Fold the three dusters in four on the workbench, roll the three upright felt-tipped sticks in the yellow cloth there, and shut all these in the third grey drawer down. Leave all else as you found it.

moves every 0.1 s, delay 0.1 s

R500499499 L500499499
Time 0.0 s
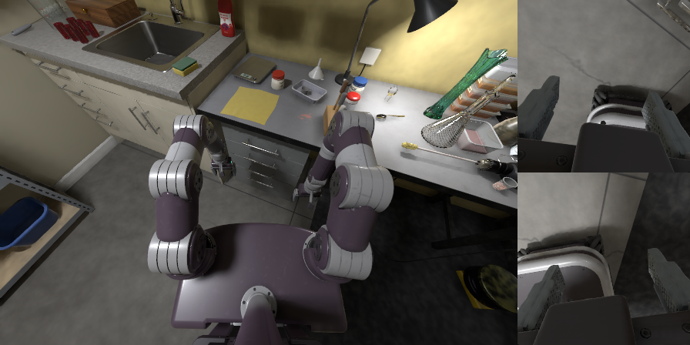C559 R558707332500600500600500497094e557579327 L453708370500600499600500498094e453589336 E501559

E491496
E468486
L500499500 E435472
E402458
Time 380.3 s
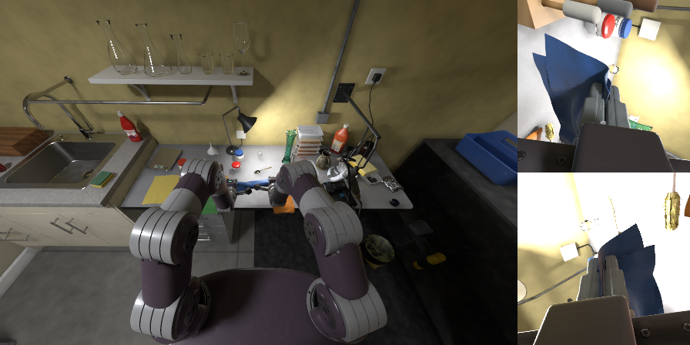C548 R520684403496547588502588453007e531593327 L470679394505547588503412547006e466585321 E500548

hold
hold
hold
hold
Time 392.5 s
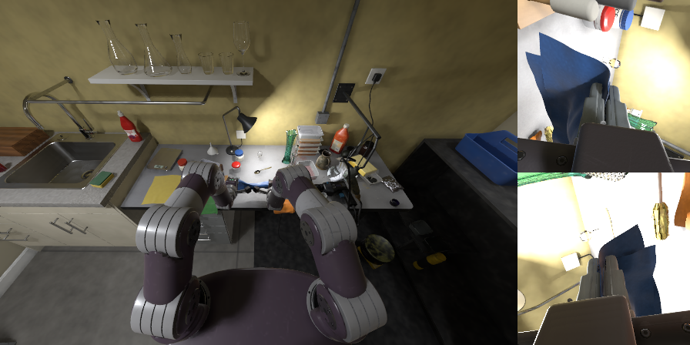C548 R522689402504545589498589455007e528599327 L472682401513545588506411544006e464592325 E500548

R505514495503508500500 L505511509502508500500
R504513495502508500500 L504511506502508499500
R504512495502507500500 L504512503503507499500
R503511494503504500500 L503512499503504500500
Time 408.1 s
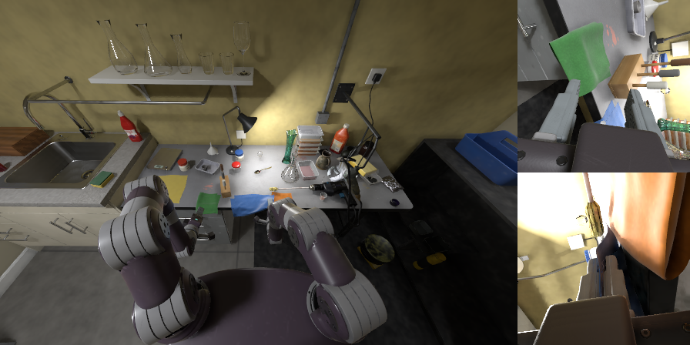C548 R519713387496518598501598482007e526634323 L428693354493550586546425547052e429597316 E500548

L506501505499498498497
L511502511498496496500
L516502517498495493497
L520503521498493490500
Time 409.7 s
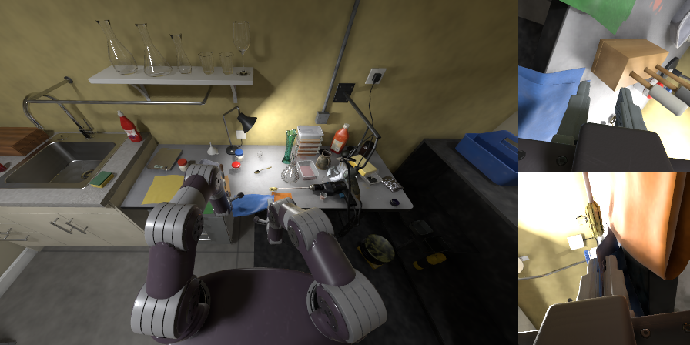C548 R519713386496518598501598482007e525634322 L459706387493570571469431565028e463597329 E500548

L512519513497492490497
L508519510498494493500
L504518507499497497497
L502515504
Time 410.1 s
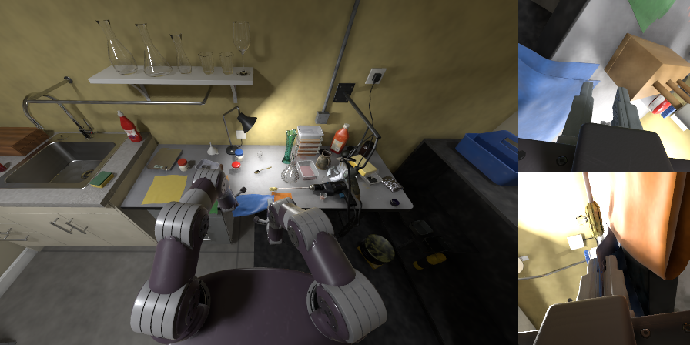C548 R519713386496518598501598482007e525634322 L464714393495574567453439564022e466605331 E500548

L501509501500500500497
L501503500
L501500499500500500497
hold
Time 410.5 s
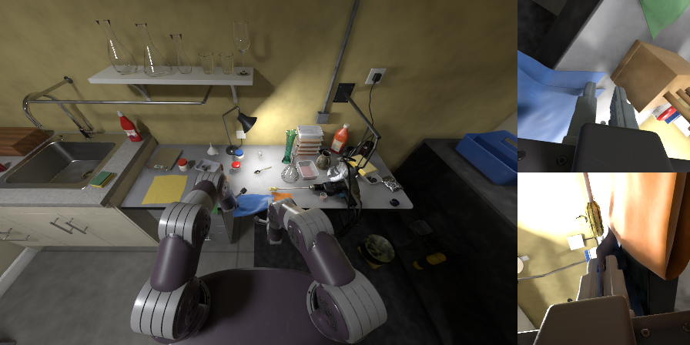C548 R519713386496518598501598482007e525634322 L464717394495574567452440564016e466609332 E500548

L501500499500500500497
hold
L501500500500500501497
hold
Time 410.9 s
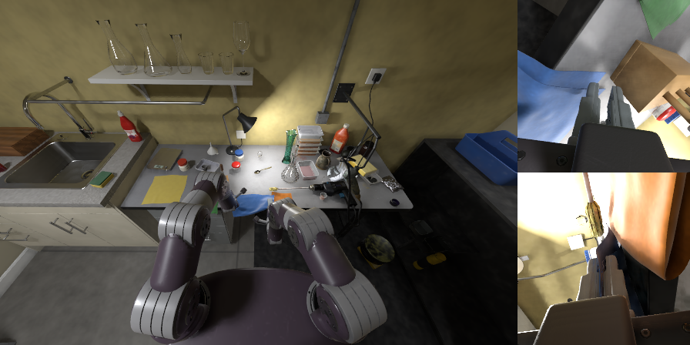C548 R519713386496518598501598482007e525634322 L464717393495575566452440564010e466609332 E500548

L502500499501500500497
hold
L501501499500500500497
hold
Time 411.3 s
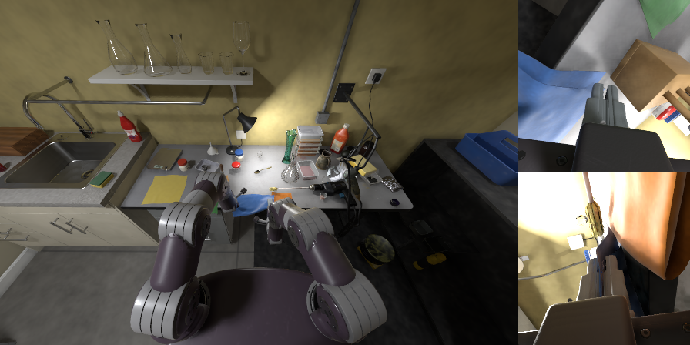C548 R519713386496518598501598482007e525634322 L464717393494574567452439563000e466609332 E500548

hold
L501502500
L501504500
L500506500
L500505500
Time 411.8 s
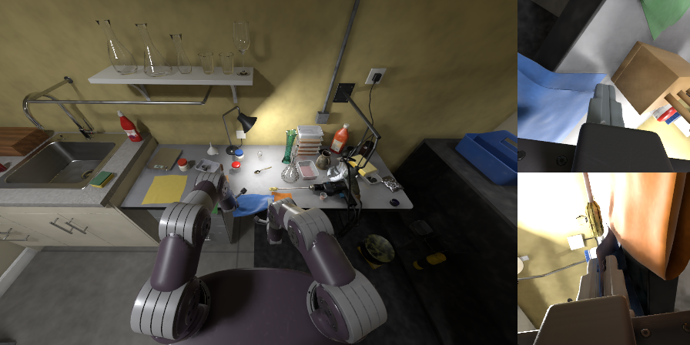C548 R519713386496518598501598482007e525634322 L464718394494574567452439564000e466610332 E500548

hold
L501502499
hold
hold
L504502500
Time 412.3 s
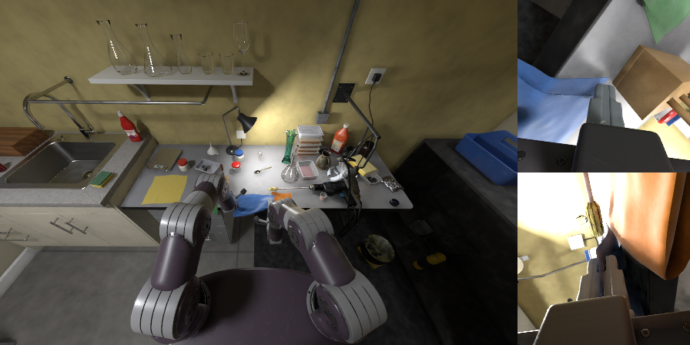C548 R519713386496518598501598482007e525634322 L463719394494574567452439563000e466611332 E500548

L507502500
L508503501
L509503501
L509502501
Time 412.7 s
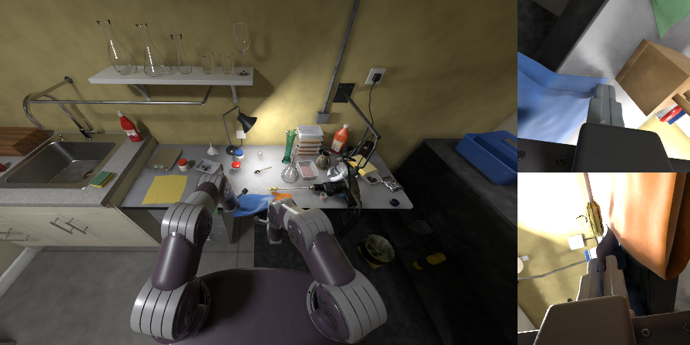C548 R519713387496518598501598482007e525635323 L465719395494574567452439563000e467612332 E500548

L507502502
L505502504
L503502504
L503502505
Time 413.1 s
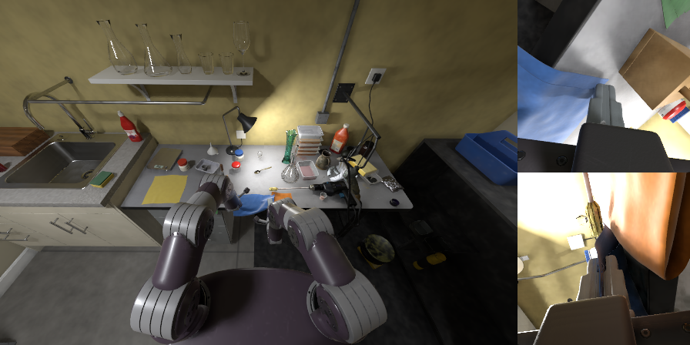C548 R519713387496518598501598482007e525635323 L467719396494574567452439563000e469612332 E500548

L502502505
L502502506
L502502507
L502502508
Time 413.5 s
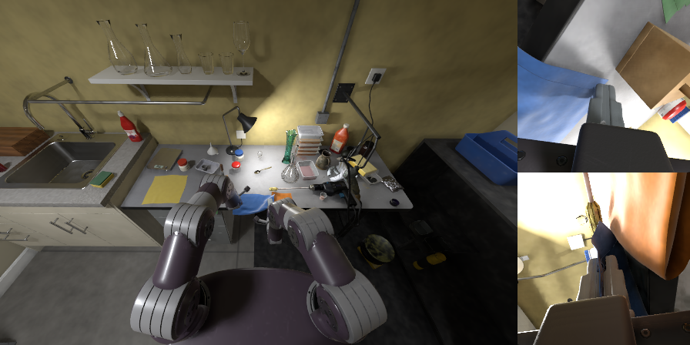C548 R519712387496518598501598482007e525634323 L468719399494574567452439563000e469613333 E500548

L502502508
hold
hold
L501502500
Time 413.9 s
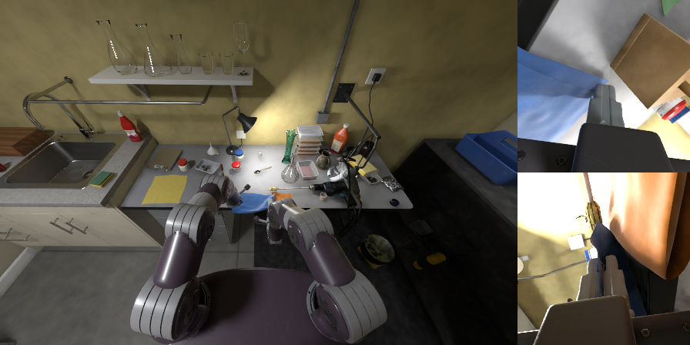C548 R519712387496518598501598482007e525634323 L468719401494574567452439563000e469614333 E500548

hold
L501501500
L502496499
L503489497500501501514
L502481492501503503508
L500478485503505505510
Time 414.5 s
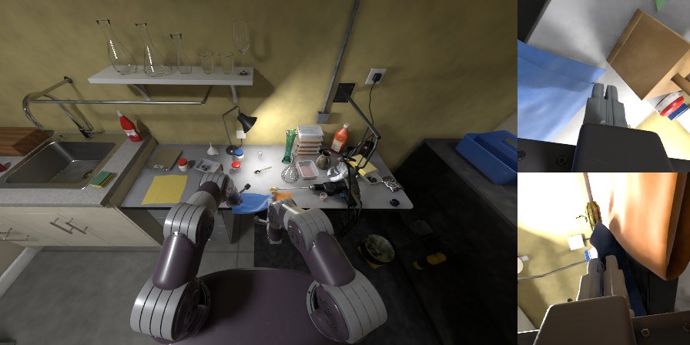C548 R519713386496518598501598482007e525634322 L468716400494574567454439564014e469611332 E500548

L498478476504507507500
L495478469504508509506
L493479466504508509500
L491481466504508509506
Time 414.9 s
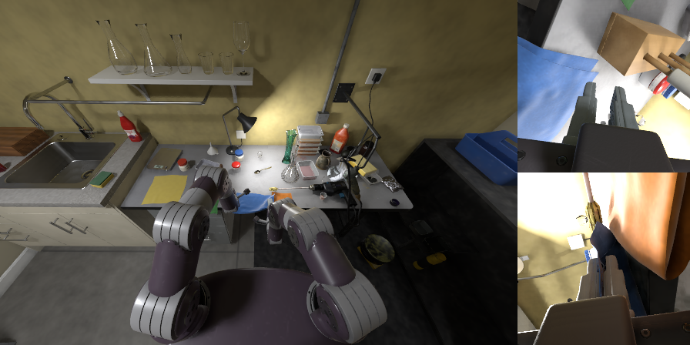C548 R519712386495518598501598483007e525634322 L466706389494569572468431565019e469600329 E500548

L487484469504509511500
L484486472503509512505
L480486475503509512500
L475486476504509513505
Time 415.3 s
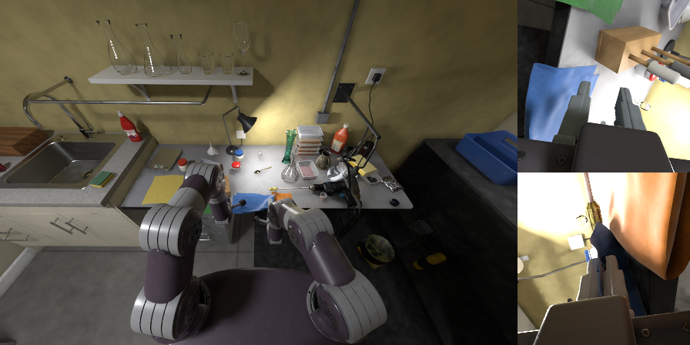C548 R519712386495518598501598482007e525635322 L459698376494565576488424564030e465593325 E500548

L472488476505509513500
L471490477504509512506
Re494500499 L471492478504509512500e457503499
L472495479504508513504
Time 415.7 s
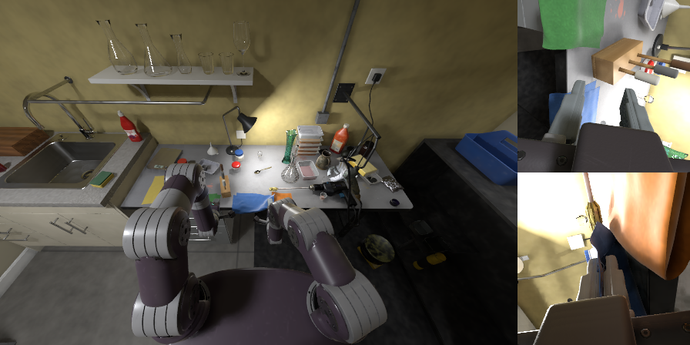C548 R519713387495518598501598482007e525635323 L447693366494559581512420559041e454590323 E500548

L473498481504508513500
L475500481503508513503
L478500482503507513500
L481499485503506511500
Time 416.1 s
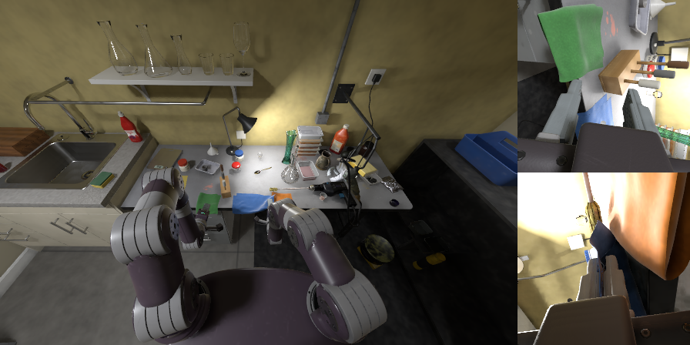C548 R519713386495518598501598482007e525635323 L435693358493553584534422552048e439594321 E500548

L486500489502505508500
L491500493501503506500
L496500496
L500500499501500501503
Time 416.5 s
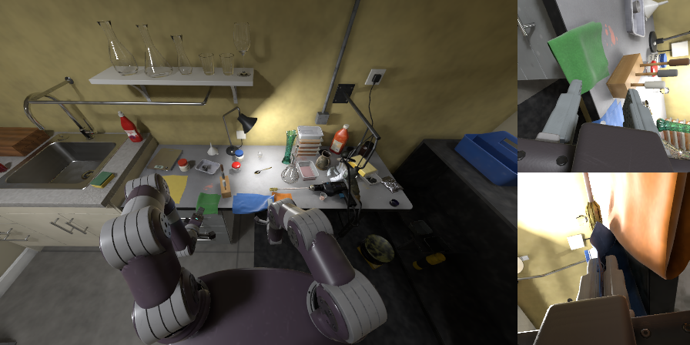C548 R519713387495518598501598482007e526635323 L429693354493550586546425547048e429596317 E500548

hold
L502501499500500500500
hold
hold
L502500500
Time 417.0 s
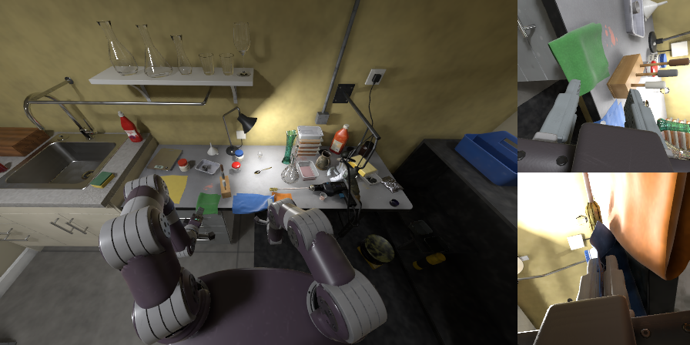C548 R519713387496518598501598482007e526635323 L429693354493550586546425547051e429596316 E500548

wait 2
R501499500501499497500
R501496500501499492500
R501493499501498488500
R499492499501497484500
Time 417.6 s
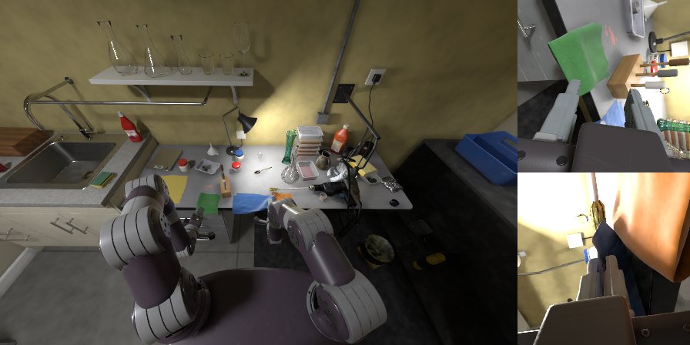C548 R519712387496517598509598483007e525635323 L429693354493550586546425547051e429596316 E500548

R498491500501497483500
R498492499501498483500
R497491500501498482500
R495492500501497482500
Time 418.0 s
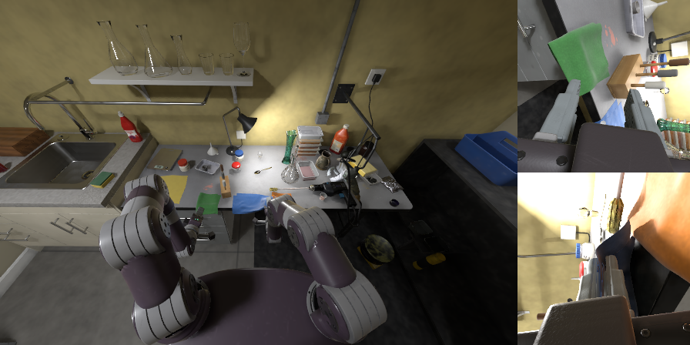C548 R518708387496518598535592485007e524631323 L429693354493550586546425547051e429596316 E500548

R494492500501497483500
R494492499501497483500
R493492500501498483500
R492493500501498483500
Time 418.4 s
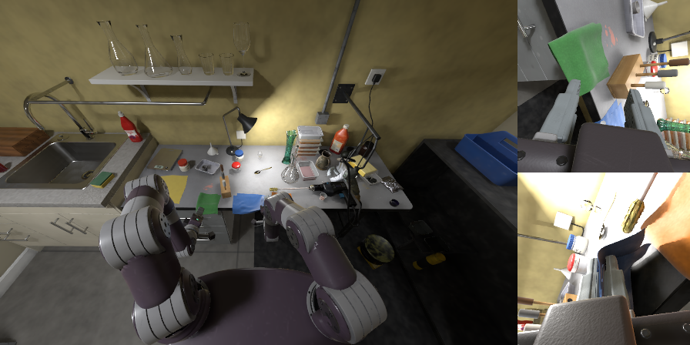C548 R515704387497518598559580488007e521627323 L429693354493550586546425547051e429596316 E500548

R490494499501497483500
R490495500501497483500
R490495500501497483500
R490495500501498483500
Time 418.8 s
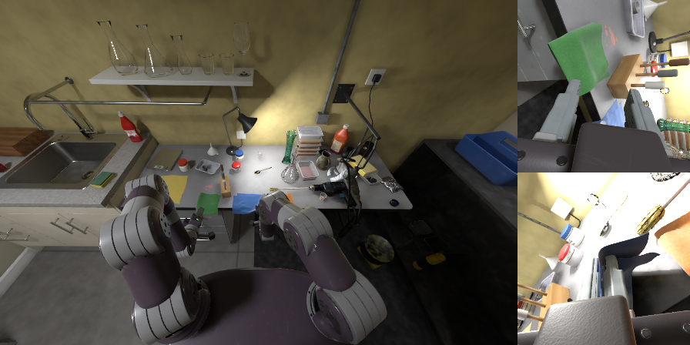C548 R510702387497517598579561491007e517624322 L429693354493550586546425547051e429596316 E500548

R488495500501498483500
R488496500500497483500
R487497500500497483500
R487498500501497483500
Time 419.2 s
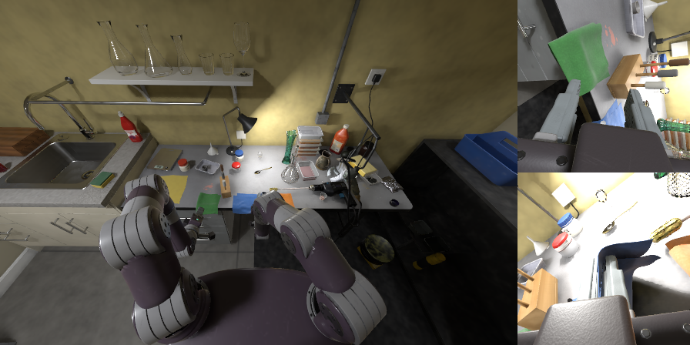C548 R504700388498518598592538495007e513622321 L429693354493550586546425547051e429596316 E500548

R487498500501497483500
R487498500500497483500
R486499500500498483500
R486500500500498483500
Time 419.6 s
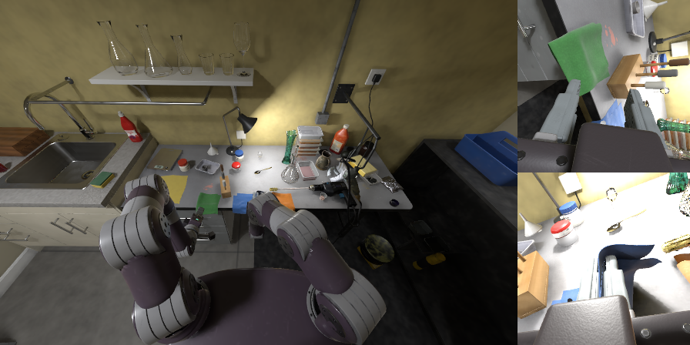C548 R498699388498518598599513499007e509621319 L429693354493550586546425547051e429596316 E500548

R486500500500497482500
R486501500501497482500
R486502501501497483500
R487503501500497483500
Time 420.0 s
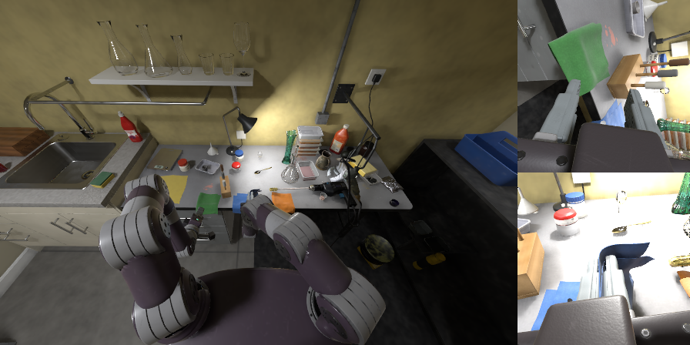C548 R491699389500517598599485503007e504622317 L429693354493550586546425547051e429596316 E500548

R487503501500497483500
R487503500500497483500
R487504500500497483500
R487505500500497483500
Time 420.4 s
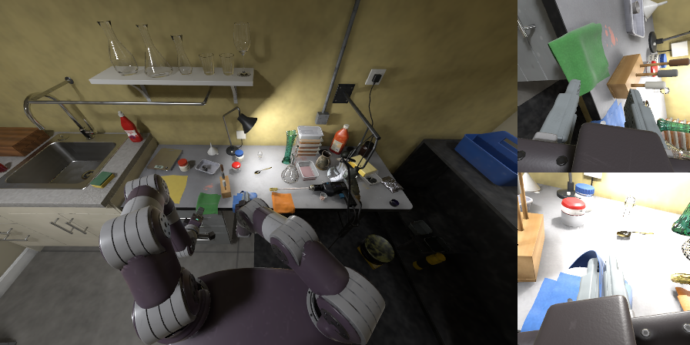C548 R485700390500518598591460507007e501625315 L429693354493550586546425547051e429596316 E500548

R489505500500497483500
R489505501500497483500
R490504506500497483500
R490502510500497484500
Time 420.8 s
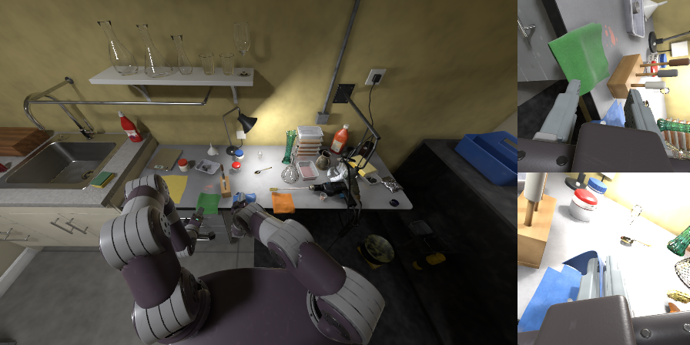C548 R479703391501518598577437511007e499629313 L429693354493550586546425547051e429596317 E500548

R491501511501497484500
R492502509501497484500
R494504505500497484500
R495505502500497484500
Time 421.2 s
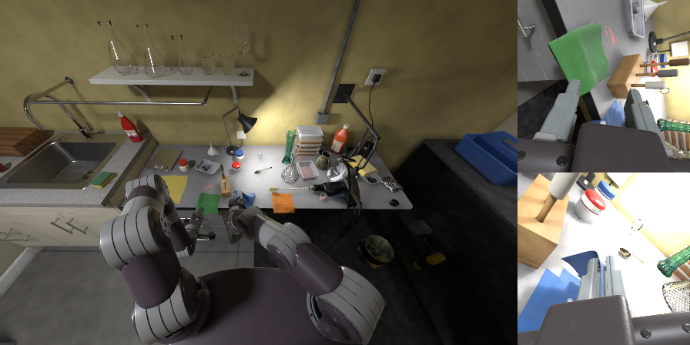C548 R474704396501517598558420513007e499633313 L429693354493550586546425547051e429596316 E500548

R495505500500496484500
R495506498500496484500
R496509496500497484500
R498511494501497485500
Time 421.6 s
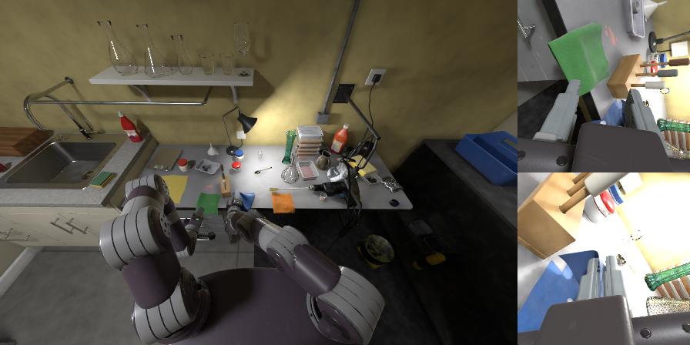C548 R471707396501518598536408516007e498638312 L429693354493550586546425547051e429596316 E500548

R499510493501497485500
R500509492500497486500e497513494
R501509490499498489500e496508493
R501508488499498490500e496508493
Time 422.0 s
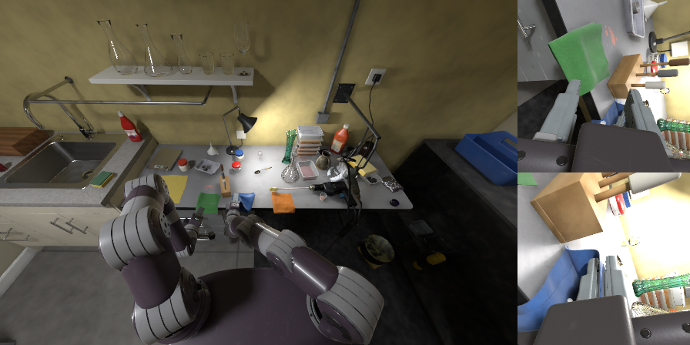C548 R470711394500518598514403517007e498642310 L429692354493550586546425547051e429595316 E500548

R501507485499498491500e494506491
R502507484499499492500e494506491
R502504490500499495500e496506493
hold
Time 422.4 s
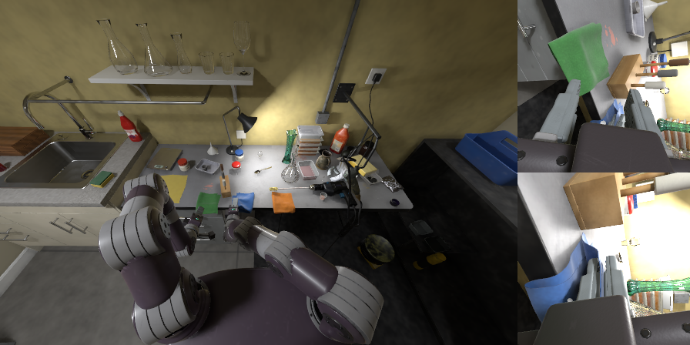C548 R470714388501519598501402519007e496643308 L429692354493550586546425547051e429595316 E500548

R502500498
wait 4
R502499498
hold
hold
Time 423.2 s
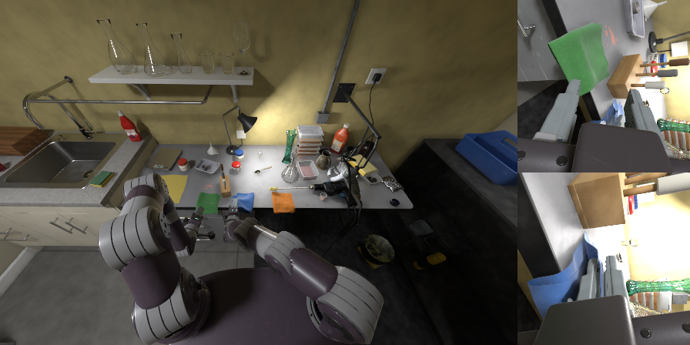C548 R470714388500519598500402519007e496643307 L429691354493550586546425547051e429595316 E500548

hold
R502499499500501502500 L501496499
R502499500500501504513 L501492499499500501500
R502499500500501506500 L501489498
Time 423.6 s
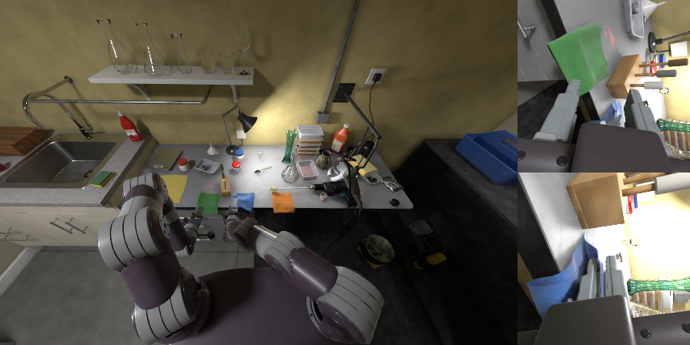C548 R470714388501519598503402519007e496643307 L429690354493550586546425547051e429594316 E500548

R503499500500502508514 L501485498499501502500
R502498499500503512500 L501482498499501502500
R502499498500503516500 L501481498499501502500
R502499498500503517500 L500480499499500502500
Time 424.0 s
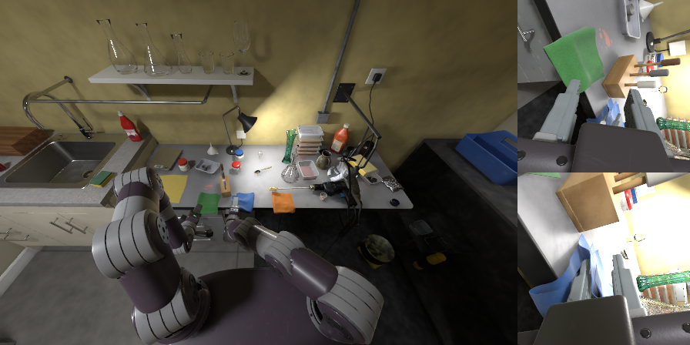C548 R470713388501519598518403519021e496643307 L428683353493552585549427548051e430587314 E500548

R502499499499503517500 L500480498498500502500
R502498499499503517500 L501479498498501502500
R502498499500504517500 L500479498499501503500
R502498499500504517500 L500480498499501503500
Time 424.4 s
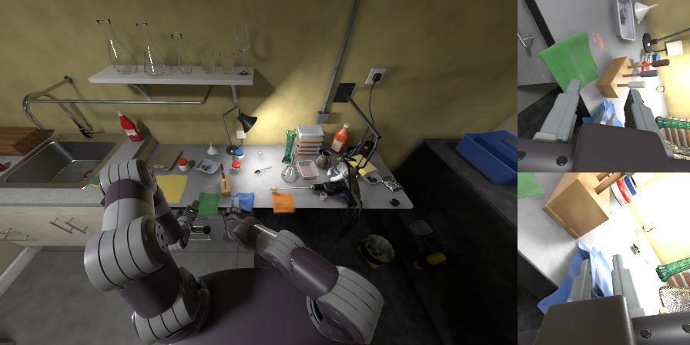C548 R470713388501520598544412518021e496642307 L427674352492554584552430550051e432575310 E500548

R502498498499503517503 L501480498499501502500
R502497498499503517500 L501480498499500502500
R502498499500504517500 L500480499499500502500
R501498499500504517500 L501480498498501502500
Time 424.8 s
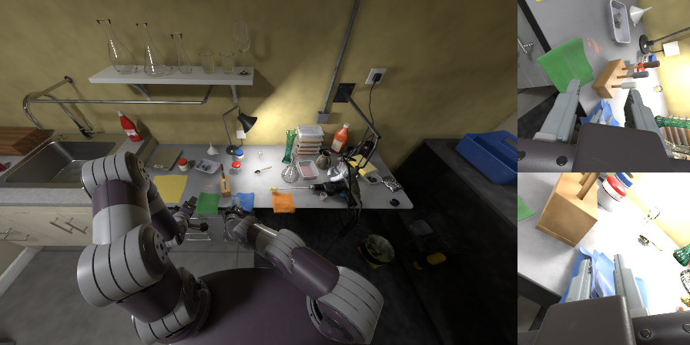C548 R470712388501521598566426515024e496641308 L427665351490555583554433551051e435565304 E500548

R500498498499503517500 L501480498498501502500
R496496498499503515500 L500481498499501502500
R492496498499503512503 L501484498499500502500
R487494498498503512500 L501488499499500501500
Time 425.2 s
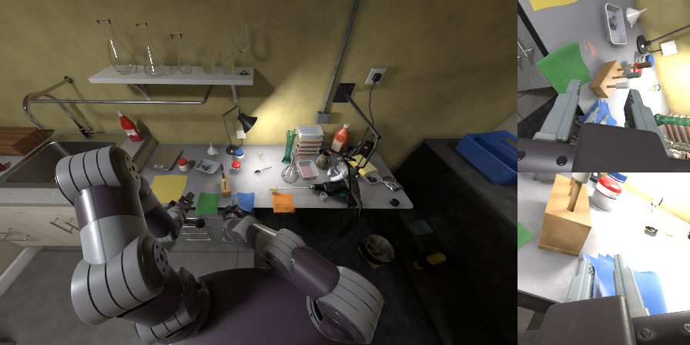C548 R468711388501521598582444511026e496640307 L426657351490557582557436551051e438556297 E500548

R486493497498502512500 L501491500
R490493497498501510500 L502495499500500501500
R496493496498500508500
R500492494498499506500
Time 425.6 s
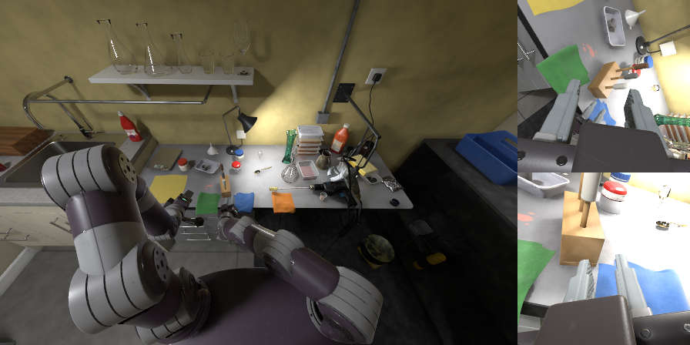C548 R462709388500524597591459510027e494638306 L426653350489557581558437552051e440552293 E500548

R501491493499498505504
R501490491499497505500
R501490489499497504505
R502490487499497504500
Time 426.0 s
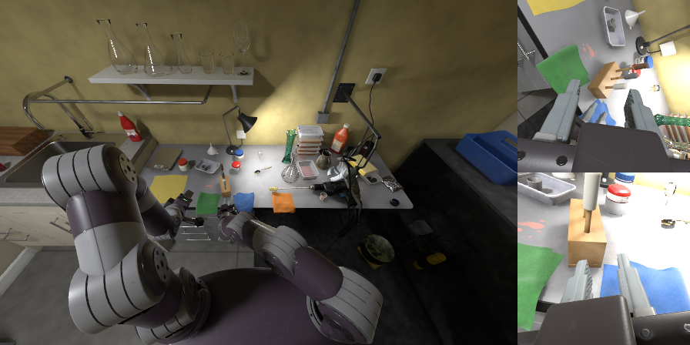C548 R462705384494526596593467515032e492630306 L426653350489557581558437552051e440552293 E500548

R502489485499498505500
R502488483499498505500
R504488484499498504503
R510490487500499503500
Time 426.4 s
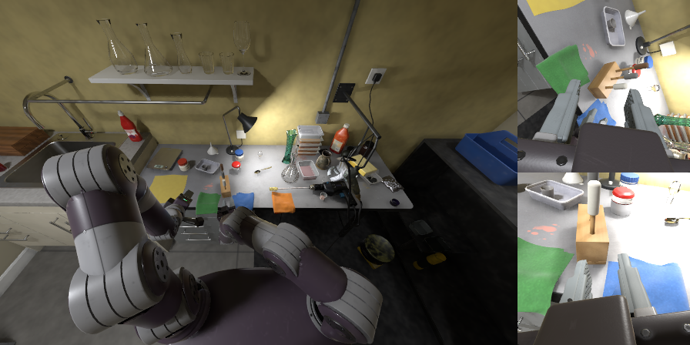C548 R462700378488528595595474519035e491621305 L426653350489557581558437552051e440552293 E500548

R518492490500501503503
R527492489500502504500
R535489486501503505500
R541487484502504506500e502486501 Le491503500
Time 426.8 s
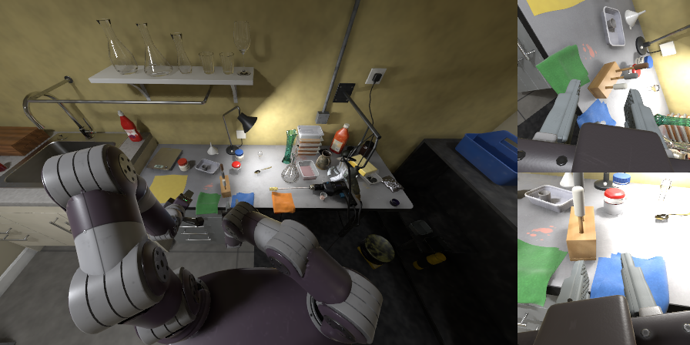C548 R470696372487527595596480519038e493614305 L426653351489557581558437552051e440552293 E500548

R546488484502505506505
R548490485501505506500
R549493486501504506500
R550495487502505505500
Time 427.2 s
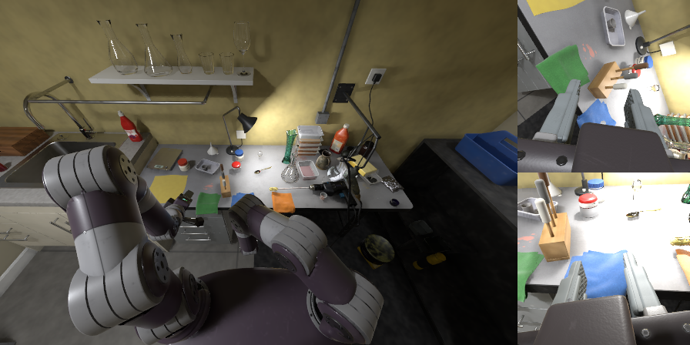C548 R489691365491526596599489513043e497608307 L426654351489557581558437552051e440552293 E500548

R550497488502506503500
R551499488502507502500
R552499488502507502503
R552499489502507501500
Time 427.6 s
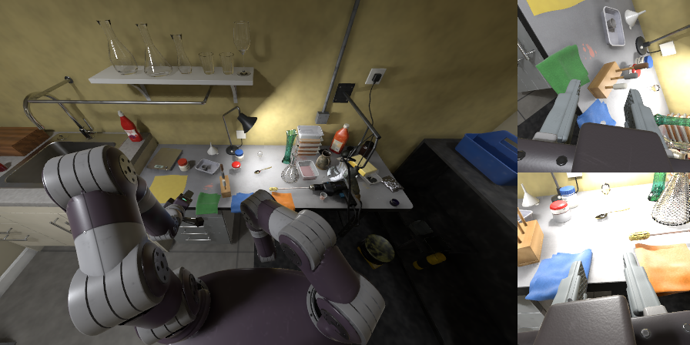C548 R510689360497524597600494504045e504608311 L426653351489557581558437552051e440552293 E500548

R553500489502507501500
R552500490502507502500
R553500490501507502500
R554500491501507501500
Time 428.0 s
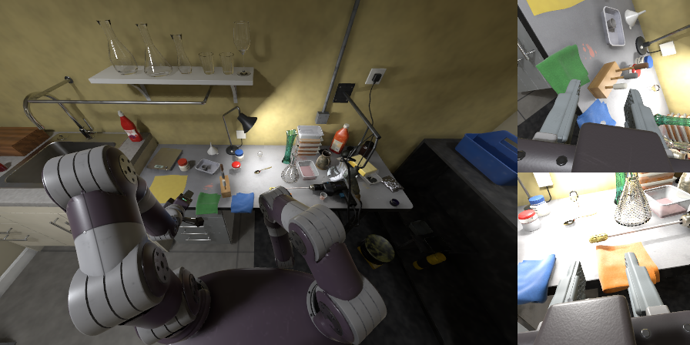C548 R532689355506522597600497495046e517612317 L426653351489557581558437552051e440552293 E500548

R553500492502506501500
R550501493501506501500
R545501494501506501500e542500499
R535501495501504501500e532497492
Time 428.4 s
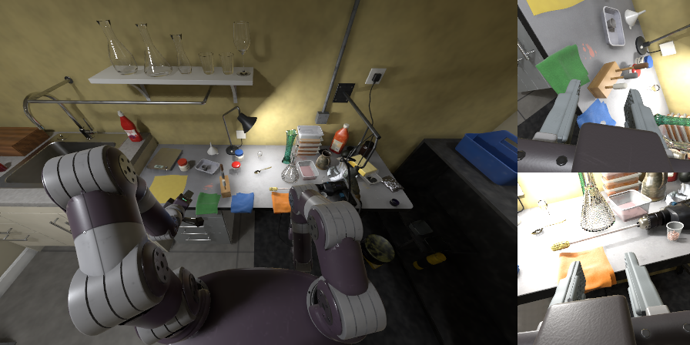C548 R553688351515522597599499485046e540615324 L426653350489557581558437552051e440552292 E500548

R525501497501503501500e520496492
R515501498
hold
hold
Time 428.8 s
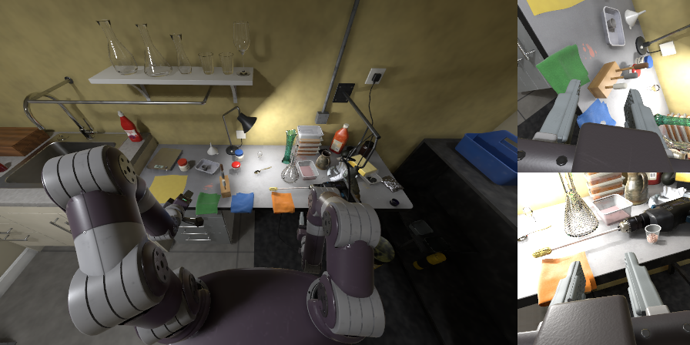C548 R561688350518521596598500482046e554615321 L425653351489557581558437552051e439552293 E500548

hold
hold
B501504500
B502510500
